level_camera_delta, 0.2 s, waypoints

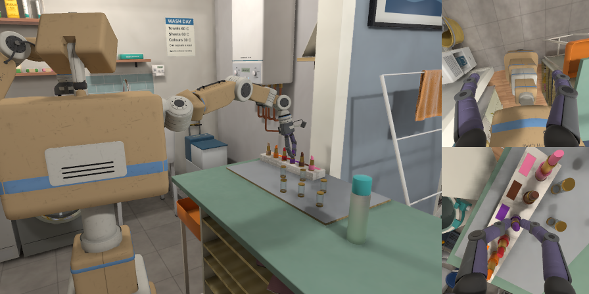R 313 416 1315, 22 97 -13, -51 0 -86, 12, tips 0 -14 145, 0 14 146. L -609 216 1229, 0 100 0, 93 0 36, 126, tips 0 75 146, 0 -74 147. Base. Camera 501, -1 27 96, 100 2 0

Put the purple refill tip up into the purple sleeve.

R500501499500500500507t500495500i500504500 L500500500500500500500 B500500500
